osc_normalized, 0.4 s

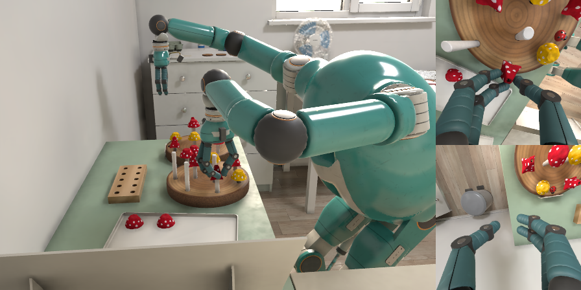R 506 -526 203, -1 0 -100, 29 96 0, 28, tips 0 -23 146, 12 22 146, -12 22 146. L 445 18 98, 0 1 -100, -99 -11 0, 11, tips 0 16 146, 12 -19 147, -12 -5 145. Base. Camera 677 874 528, -24 -90 -37, -96 27 -1

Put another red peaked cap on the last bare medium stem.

[0.000, 0.000, 0.000, 0.000, 0.000, 0.000, 0.56, 0.000, 0.000, 0.000, 0.000, 0.000, 0.000, 0.000, 0.000, 0.000, 0.000, -0.002, -0.016, 0.000, 0.000, 0.000, 1.00, 0.000, 0.000, 0.000, 0.000, 0.000, 0.000, 0.000, 0.000, 0.000, 0.000, 0.000, 0.000]
